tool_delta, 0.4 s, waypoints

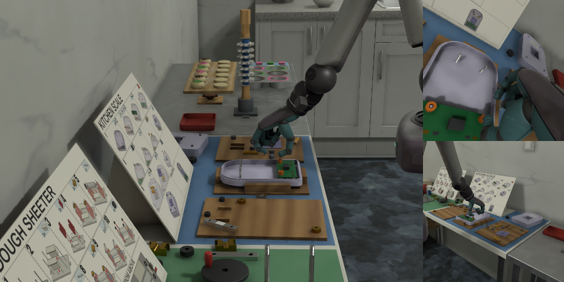R 143 589 1577, -1 100 0, -95 -1 31, 15, tips 18 24 111, 17 66 107, 7 44 74, -10 40 66, -21 39 59. Base. Camera 641, -1 33 94, 100 2 0

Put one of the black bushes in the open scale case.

R501499493500500500497t499503496i500500500m500500500r500500500l500500500 B500500500
